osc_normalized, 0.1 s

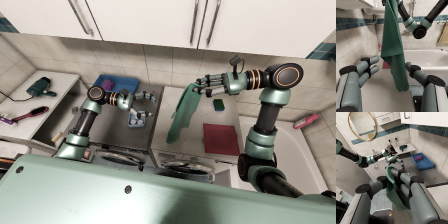R 437 -45 1323, -3 94 -33, 98 -4 -20, 0, tips 0 -8 146, 12 3 147, -12 4 148. L 436 136 1174, 5 -98 -21, -99 -3 -10, 56, tips 0 37 146, 12 -36 147, -12 -36 146. Base. Head 9 57. Camera 122 11 1640, 53 8 -84, 15 -99 0

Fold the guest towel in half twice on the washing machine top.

[0.003, -0.004, 0.040, -0.008, -0.114, 0.017, 1.00, 0.000, 0.000, 0.000, 0.000, 0.000, 0.000, 0.000, 0.000, 0.000, -0.004, 0.003, -0.050, -0.080, 0.018, -0.012, 0.10, 0.000, 0.000, 0.000, 0.000, 0.000, 0.000, 0.000, 0.000, 0.000, 0.000, 0.000, 0.000, 0.000, 0.000]
